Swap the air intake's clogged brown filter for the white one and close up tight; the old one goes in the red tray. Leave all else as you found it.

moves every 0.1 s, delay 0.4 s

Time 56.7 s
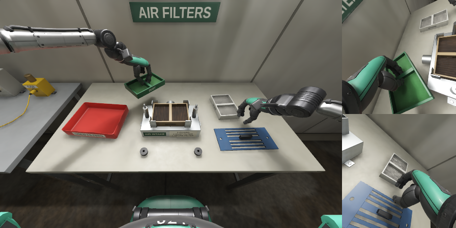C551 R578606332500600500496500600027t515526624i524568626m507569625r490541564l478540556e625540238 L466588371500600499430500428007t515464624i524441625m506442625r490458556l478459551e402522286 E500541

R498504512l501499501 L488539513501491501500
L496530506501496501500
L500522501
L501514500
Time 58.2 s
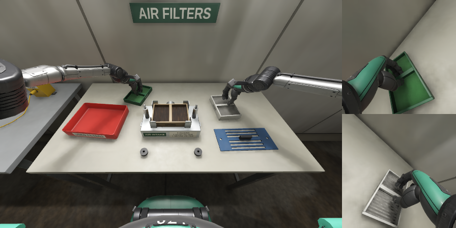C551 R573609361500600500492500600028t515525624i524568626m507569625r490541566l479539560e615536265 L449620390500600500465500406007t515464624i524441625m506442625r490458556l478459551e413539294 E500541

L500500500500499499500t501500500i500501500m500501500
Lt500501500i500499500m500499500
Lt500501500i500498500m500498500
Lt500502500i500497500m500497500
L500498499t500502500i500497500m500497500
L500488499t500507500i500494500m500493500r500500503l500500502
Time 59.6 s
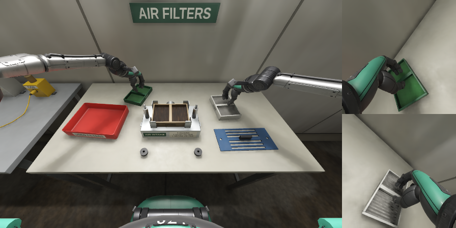C551 R573609361500600500492500600028t515525624i524568626m507569625r490541566l479539560e615536265 L455606384500600501454501411025t515473624i524433625m506432625r490460562l479461557e408532291 E500541

L543484453499531499500r500500501
L543487452499531499500
L543490452499531500500e507501505
L541495454499529500500
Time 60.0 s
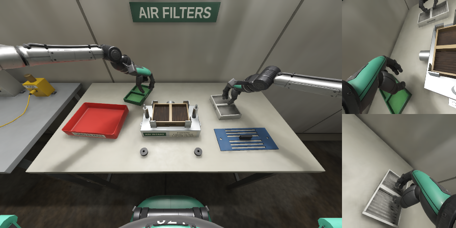C551 R573609361500600500492500600028t515525624i524568626m507569625r490541566l479539560e615536265 L471596366499600501423500436028t515475624i524432625m506432625r490459565l478461559e401527287 E500541

L538498459499527500500
L528504469499520500500
L518507480499513499500
L509505490499507499500
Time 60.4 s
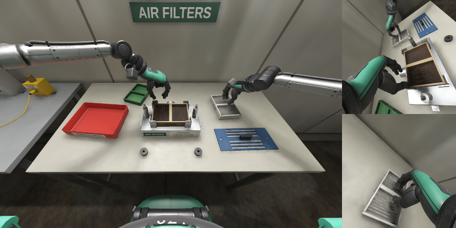C551 R573609361500600500492500600028t515525624i524568626m507569625r490541566l479539560e616536265 L489591346500600501403500475028t515475624i524432625m506432625r490459566l478461559e402527287 E500541

L503502496
L500500500500500500500
hold
R500501499t500503500i500497500m500497500 L500501500t500498500i500502500m500503500
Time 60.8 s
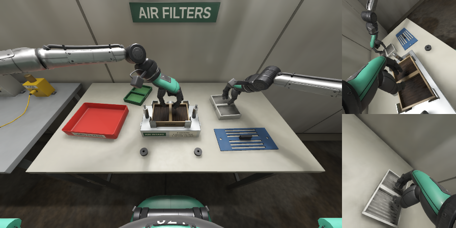C551 R573609361500600500492500600028t515525624i524568626m507569625r490541566l479539560e615536265 L499592334500600500400500500028t515475624i524432625m506432625r490459566l478461559e406530290 E500541

R499509499i500498500m500499500r500500499l500500499 L500510500i500501500m500501500
R499517498t501508498i500495499m499496499r500500498l500501498 L499521499t501493499i500503500m500503499r500500499l501500499e501505501
R499519499t500504500i500495500m500496500r500499500l500501500 L499524499t500496500i500504500m500504500r500500501l501500500
R500516500t500503500i500495500m500491500r500500501l500500501 L500520500t500492500i500509500m500504500
R500510500t500501501i500496500m500496500 L500512500t500498500i500504500m500504500
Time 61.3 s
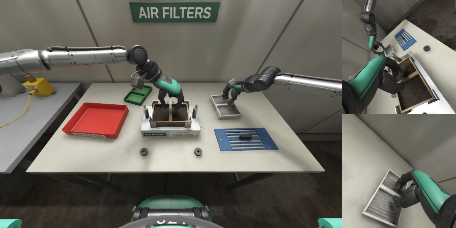C551 R572609361500600500492500600025t515527624i524567626m507567625r490541566l479539560e615536265 L499593334500600500400500501026t515474624i524432625m506433625r490459566l478461559e406531291 E500541

Rt500503500i500495500m500495500 Lt500497500i500505500m500505500
Rt500503500m500497500 Lt500497500i500504500
Rt500504500 Li500503500m500504500
R500500499t500505499i499497499m500498499r500500499l500500499 Lt500498499m500501499
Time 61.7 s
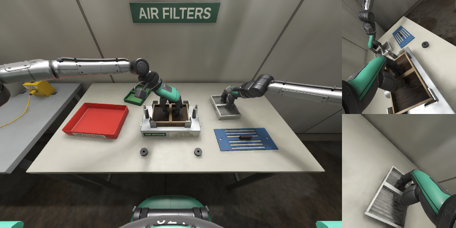C551 R572617360500600500492500600014t515532624i524561625m506561625r490540566l479539560e615538266 L499602334500600500400500501014t515467624i524439625m506437625r490459566l479461559e407534291 E500541

Rt501512496i499494498m499496498r500500497l501500497 Lt501491497i499504498m500504498r500500498l500500498
Rt502518493i498491496m499493496 Lt502485495i498508497m500506497r500500497
Rr500500497l501500497 Lt502483494i498508497m500507497r500500497l500500497
R500497500t502517494i498490496m500491496r500500497l501500497 L500498500i499509497m499508497r500500497
R499486499500499500500 L500488500r500500497l501499498
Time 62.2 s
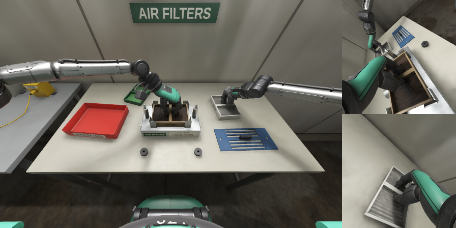C551 R572617360500600500492500600009t515534625i524558626m507558625r490540566l479539560e615539266 L499603334500600500400500501009t515466624i524441626m506441625r490459566l479461559e407534292 E500541

R496471498500497500500r500500497l500500498 L500477499r500500497l501499498
R486457495500492500500 L500471499i498509497r500500497l500499498
R474449491500486500500r499500497l500500498e503484494 L500469499
R464450487500480500500e500484497 L499464499r500499497l500500498e497483496
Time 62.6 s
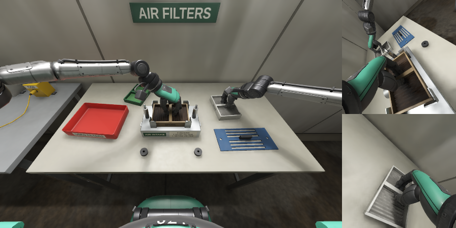C551 R572617360500600500492500600007t515535624i523557625m506558625r491540562l479539556e615539266 L499603334500600500400500501007t515464624i523442625m506442625r490460563l479461556e407534291 E500541

R456454484499475500500e498486501 L495460499e497481495
R451460481499472500500i499491497r500501498l500501499e495488506 L481459500l500499498e488484489
R448465480500470500500e493490509 L464464500t501484494r499499498e478490483
R444470480500468500500e489492515 L447476501500501500500e470498477
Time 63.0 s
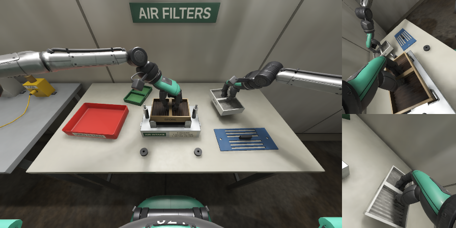C551 R567602358500600501481499598007t515535624i523557625m507557625r490540559l479539554e616534264 L499592334500600500400500501007t515464624i524442625m506442625r490460559l479459554e406530291 E500541

R442474479499467500500r500502499l500501499e485493520 L438489501500502500500e467507474
R440479478499466501500e481494524 L435502502500503500500e469511473
R440485478500466501500e477496527 L435509502e473512474
R439492478500465501500e472500530 L436514502499502500500e476512474
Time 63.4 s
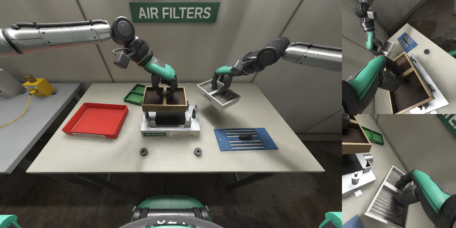C551 R548585351500600500446500584007t515535624i524557625m507557625r490541557l479540552e614529265 L491576334500600500400500501007t515464624i524442625m506442625r490458557l478459552e401524286 E500541

R440501477500466500500e467505532 L436518502499502500500e480513477
R446513480500470500500e467509529 L437519502499502500500e484510480
R456525483499475500500e471514524 L438523502500502501500
R473529489499484501500e480516516 L440525502500502501500
